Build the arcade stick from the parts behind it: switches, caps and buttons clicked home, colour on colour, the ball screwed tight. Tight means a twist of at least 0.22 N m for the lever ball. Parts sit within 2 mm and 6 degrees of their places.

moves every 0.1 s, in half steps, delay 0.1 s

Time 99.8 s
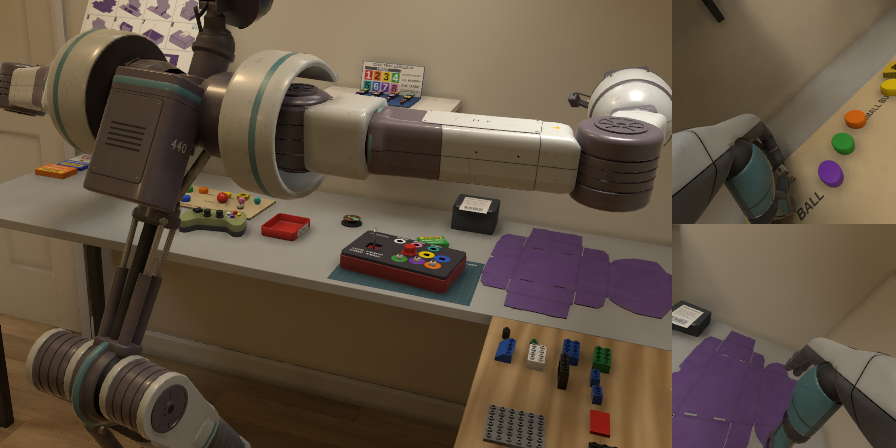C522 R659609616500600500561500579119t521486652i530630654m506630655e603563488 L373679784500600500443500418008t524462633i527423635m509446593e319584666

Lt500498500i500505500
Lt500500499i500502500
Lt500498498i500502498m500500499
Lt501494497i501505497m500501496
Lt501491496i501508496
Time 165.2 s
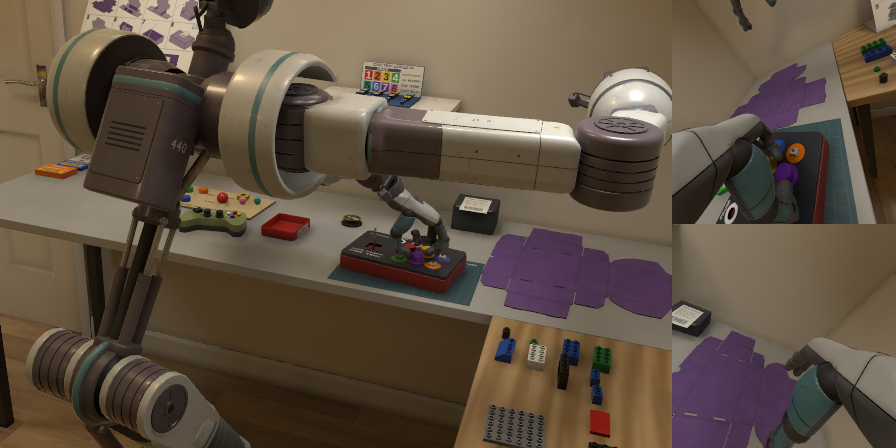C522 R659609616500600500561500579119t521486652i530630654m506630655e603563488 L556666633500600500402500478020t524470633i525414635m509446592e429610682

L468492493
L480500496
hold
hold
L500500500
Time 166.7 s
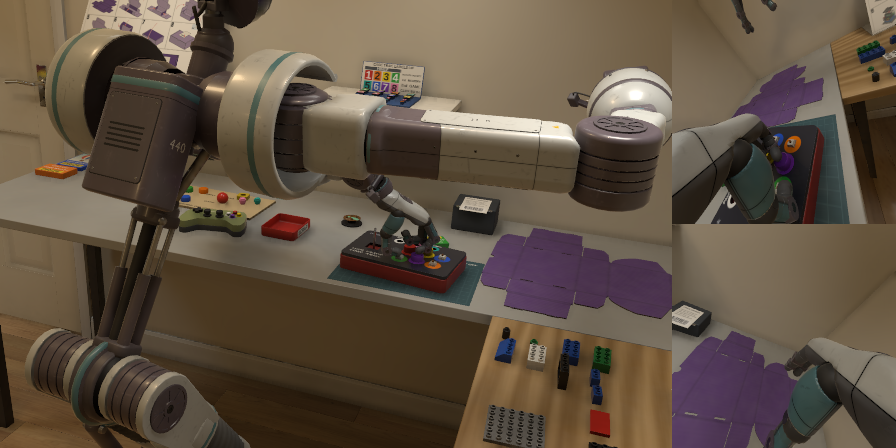C522 R658609615500600500561500579119t521486652i530630654m506630655e603563488 L551667632503600500402503478019t524470633i526416631m509445593e424611683

Li499496507
Li498495508
Li498495509
L495528497t500502500i498492509
L495518497i498491509
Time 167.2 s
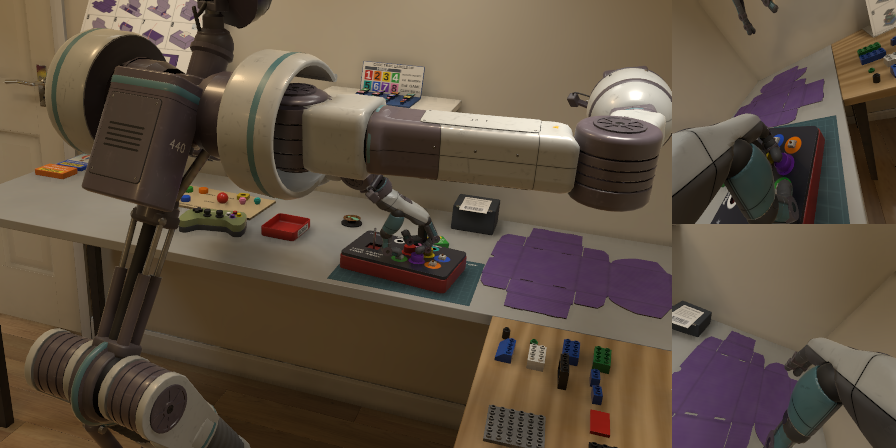C522 R658609615500600500561500579119t521486652i530630654m506630655e603563488 L551666632504600500403504478018t524470633i526416632m509445593e423612683

L492496500i498490508e506482506
L489466504i498490507e504468511
L474446519500496506500i498491505e487458519
L451436536501494504500i500499499e455456524
L425452555501492502500i501505495e422464526
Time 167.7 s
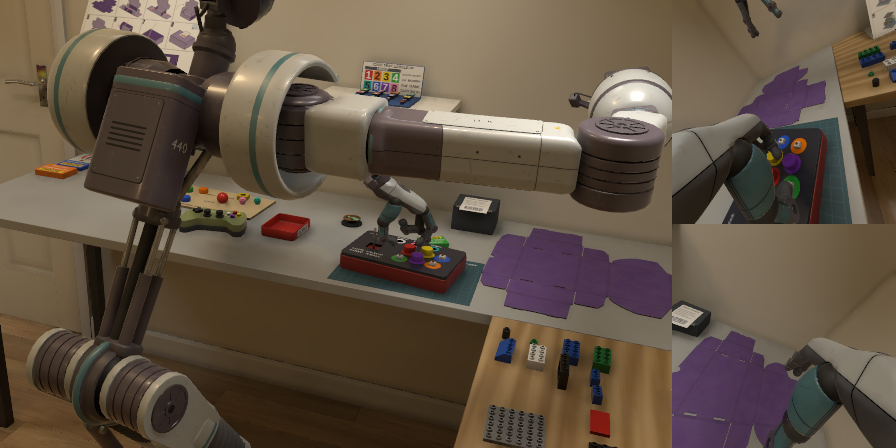C522 R659609616500600500561500579119t521486652i530630654m506630655e603563488 L547658634501600500403501476025t524471633i524406641m509445593e422607685

L409472564500492500500i501506495e398474523
L404490570498492501500e388484516
L404498570499492503500e384484511
L407502571499492503500e384482505
L406502569501492502500e385480500
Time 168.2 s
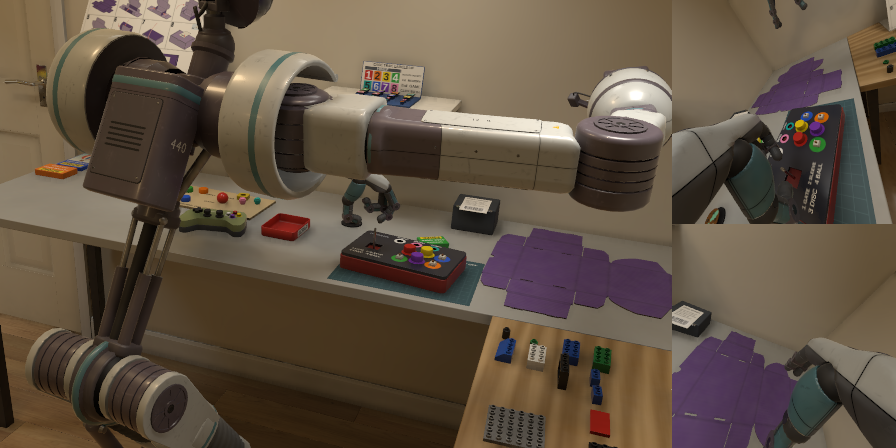C522 R659609616500600500561500579119t521486652i530630654m506630655e603563488 L527653648501600500404501471023t524472633i525412636m509445593e398601691

L404502570500492500500e381480493
L404500568500490500500e383478488
L404500570498490501500e388474483
L404500570499492503500
L405500572501492502500
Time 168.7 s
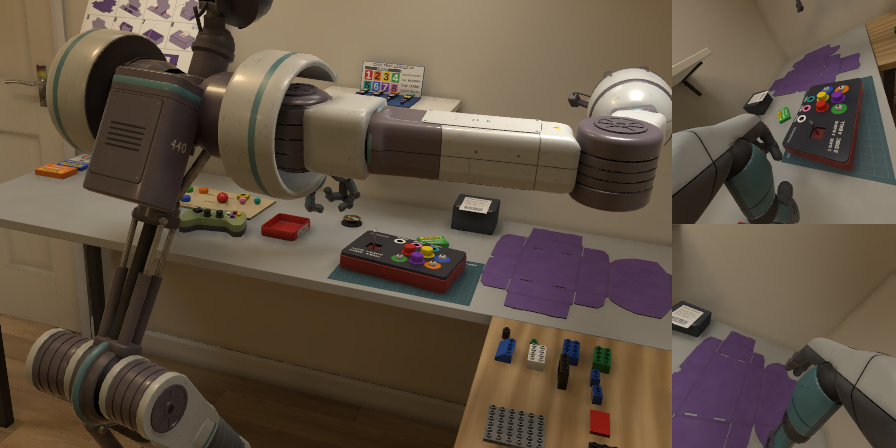C522 R659609616500600500561500579119t521486652i530630654m506630655e603563488 L501653668501600500407500463023t524472633i525412636m509445593e368595689

L404502570500492500500
L406502567500492500500e399470465
L404500570500490500500e406464462
L406498569500490500500
L404502570498492501500
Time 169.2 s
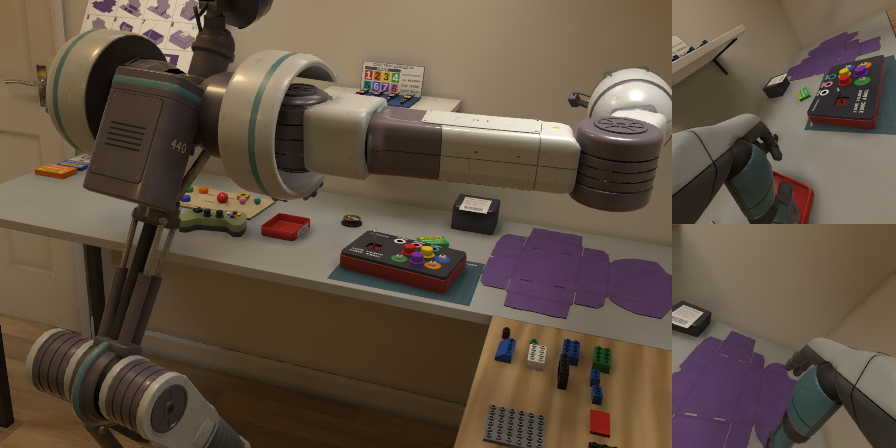C522 R659609616500600500561500579119t521486652i530630654m506630655e603563488 L478653685501600500410501456023t524472633i525412636m509445593e342588681

L404502568498492501500
L404500570501492502500
L404500570500490500500e433468454
L406500569500492500500e440468456
L405500572500492500500e442470455
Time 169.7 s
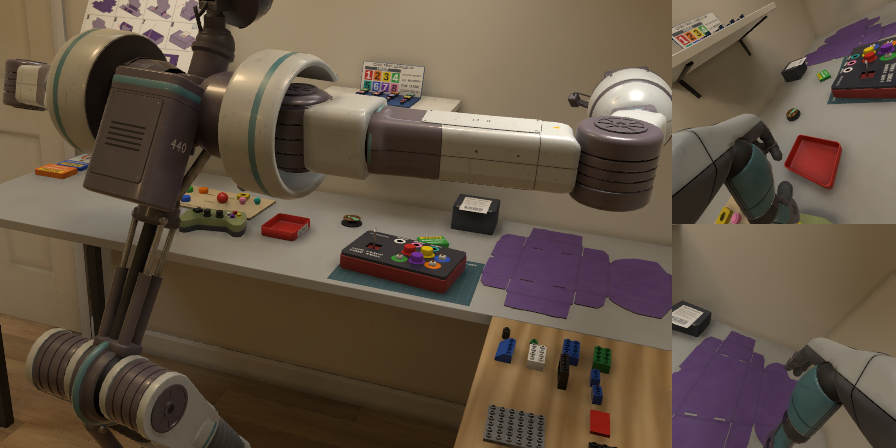C522 R659609616500600500561500579119t521486652i530630654m506630655e603563488 L454653702500600500414500450023t524472633i525412636m509445593e322582669

L404502570500492500500
L404500570500490500500
L404500568500490500500
L406500567501492502500
L406500569501492502500
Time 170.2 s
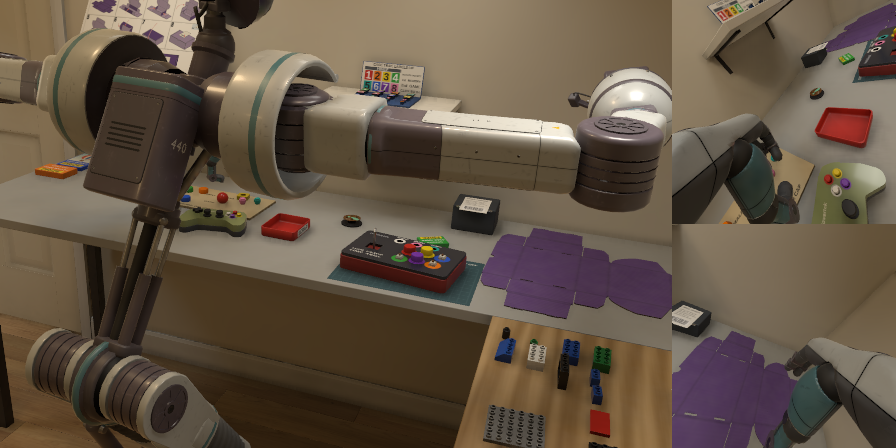C522 R659609616500600500561500579119t521486652i530630654m506630655e603563488 L430653720501600500418500443023t524472633i525412636m509445593e309576658

L406500569500492500500
L404502570500490500500
L406504569500490500500
L406510569500492500500
L413530563500492500500
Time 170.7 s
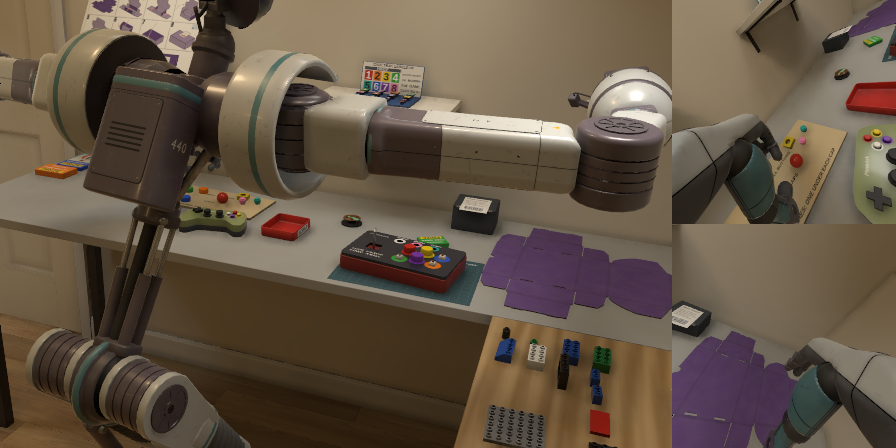C522 R659609616500600500561500579119t521486652i530630654m506630655e603563488 L407653737500600500422500437023t524472633i525412636m509445593e303573651

L425556555501492502500e500500500
L447572540501492502500
L470572524502494499500
L486564509
L495544504503498501500
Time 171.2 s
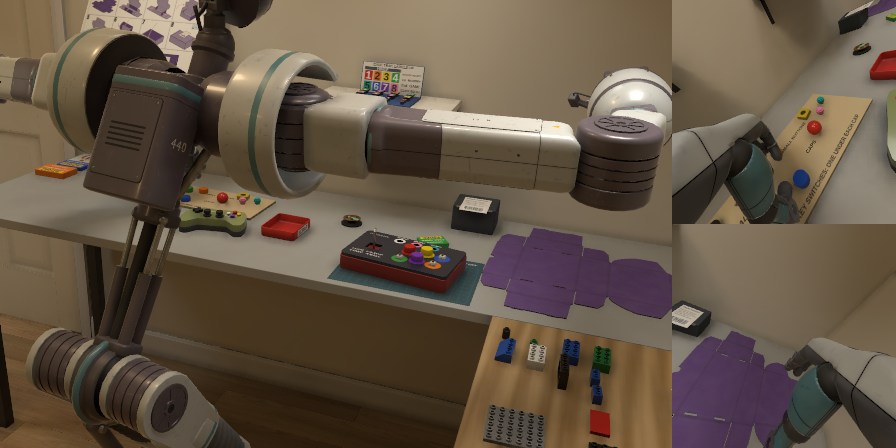C522 R659609616500600500561500579119t521486652i530630654m506630655e603563488 L393668748501600499426500433023t524472633i525412636m509445593e303574652

L500522500501498502500
L502510499
hold
L500500500
hold
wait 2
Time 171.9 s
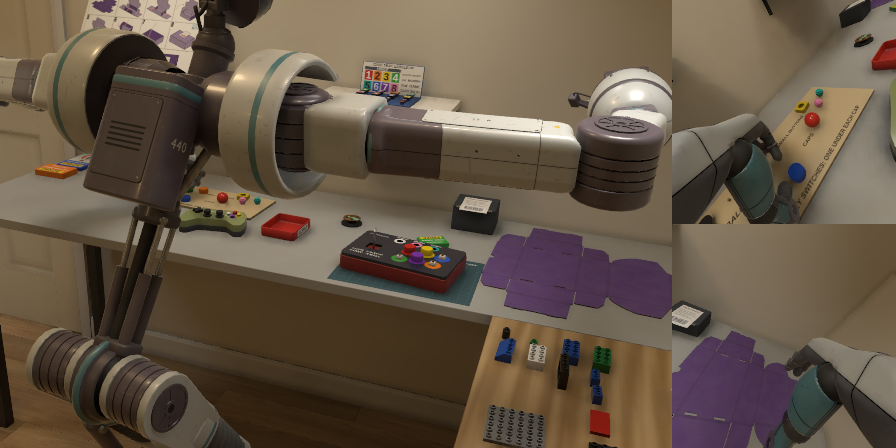C522 R659609616500600500561500579119t521486652i530630654m506630655e603563488 L392672748500600500426500432023t524472633i525412636m509445593e304576653

hold
L506508494
L513518488
L514530485
L511532488
L506528494
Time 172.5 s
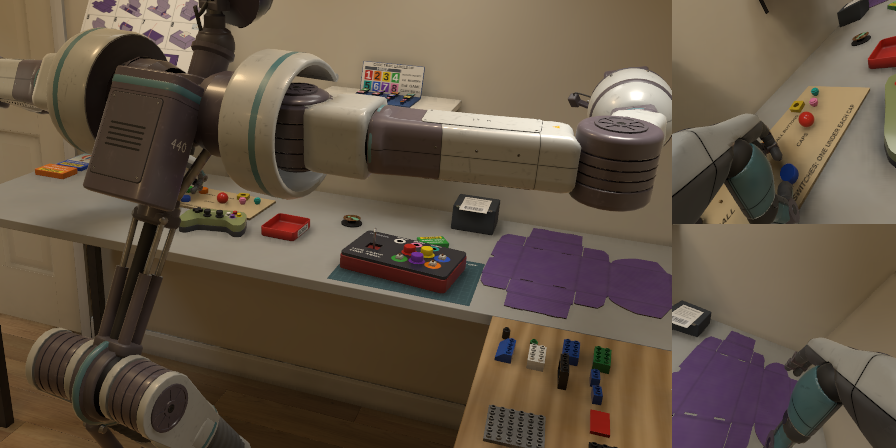C522 R659609616500600500561500579119t521486652i530630654m506630655e603563488 L394676746500600500426500432023t524472633i525412636m509445593e305577653

L501518497
L500510500
hold
hold
hold
Lt500498500i501503500
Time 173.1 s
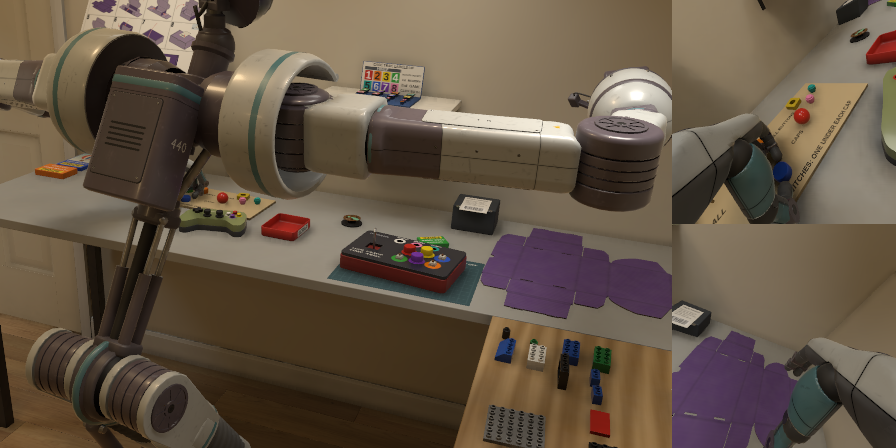C522 R659609616500600500561500579119t521486652i530630654m506630655e603563488 L395679745500600500426500432022t524472633i525412635m509445593e305578654

Lt500497500i501505500
Lt500497500
L497502499t500497500i500504500
Lt500497500i500504501
Lt500497500i500504501
Lt500497500i501504501
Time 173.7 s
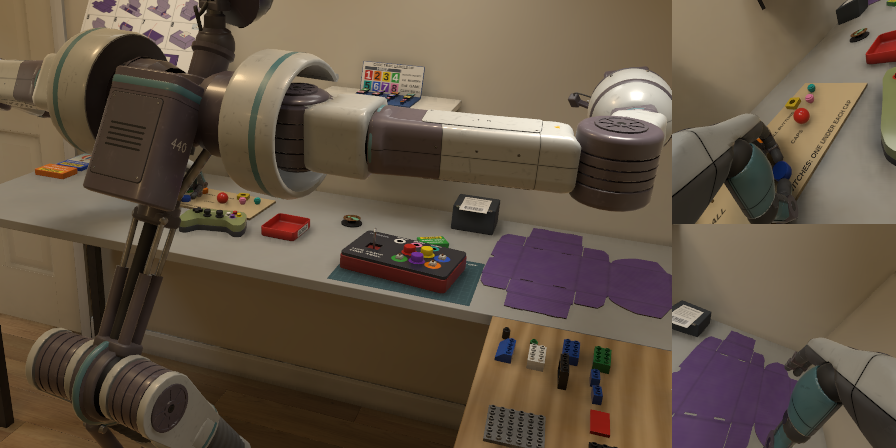C522 R659609616500600500561500579119t521486652i530630654m506630655e603563488 L395679745500600500426500432015t524467633i526418635m509445593e305578654

Lt500500499i500501499
Lt500496498i501505497m500500497
Lt501491497i502509496m500501496
L500496500t501490497
L500488500t501489497i502510497m500500496
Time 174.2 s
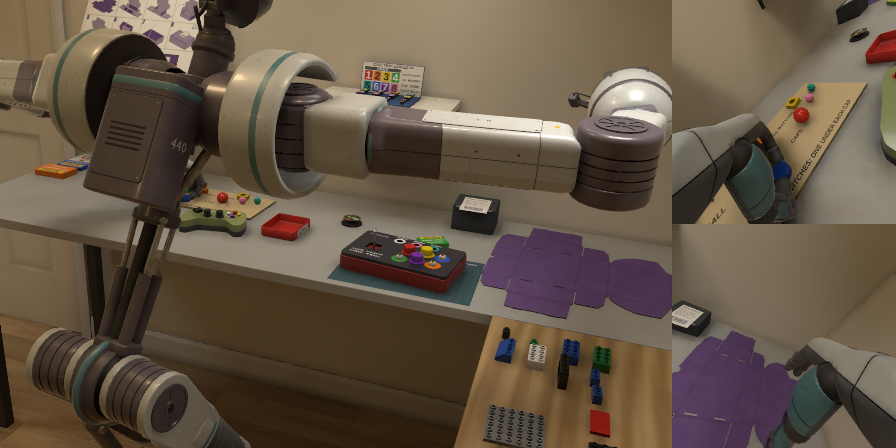C522 R659609616500600500561500579119t521486652i530630654m506630655e603563488 L395679745500600500426500432012t524466633i526421634m509445590e305578654

L502470499i501510496m500500496
L502452499i501511496m500500496
L509430495m500500496
L519412488
L538408475m500500496
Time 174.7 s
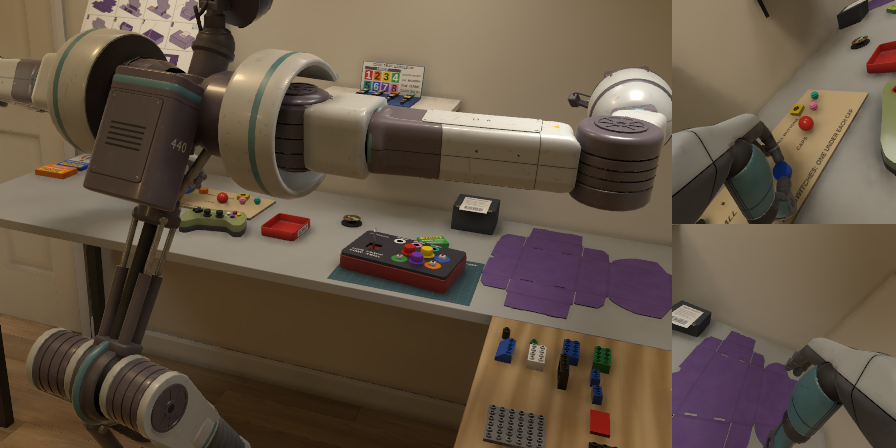C522 R659609616500600500561500579119t521486652i530630654m506630655e603563488 L396671745500600500426500432011t524465633i526421635m509446584e303575652

L562418464
L581444452m500499497
L594468445e517500522
L601488441e521504527
L605496440e530510535
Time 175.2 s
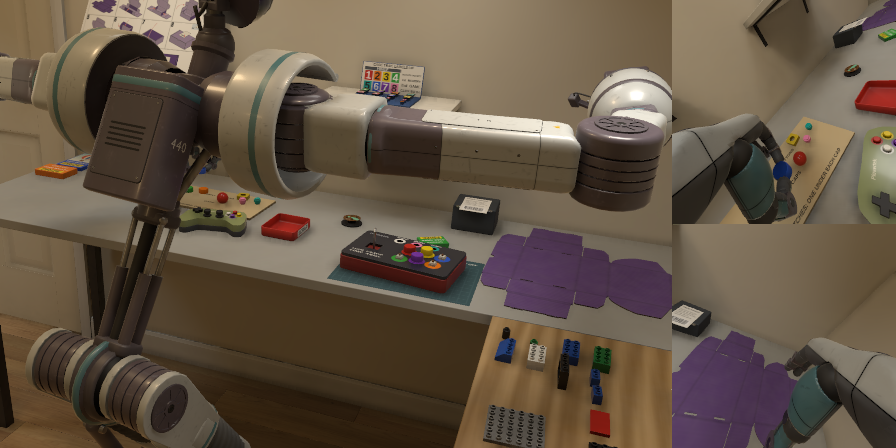C522 R659609616500600500561500579119t521486652i530630654m506630655e603563488 L411654735500600500426500432012t524465633i526421635m509445579e303573652

L602500439
L602502439
L602502437
L604500438
L604500438e560522550
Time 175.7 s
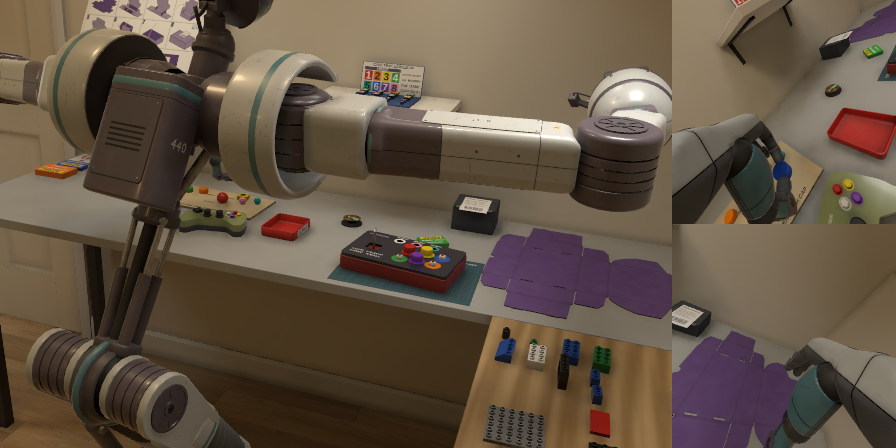C522 R659609616500600500561500579119t521486652i530630654m506630655e603563488 L437653720500600500426500432012t524465633i526421635m509445579e312577661

L604500438
L602500439
L602500439
L602500439e585530551
L604500438e591526551
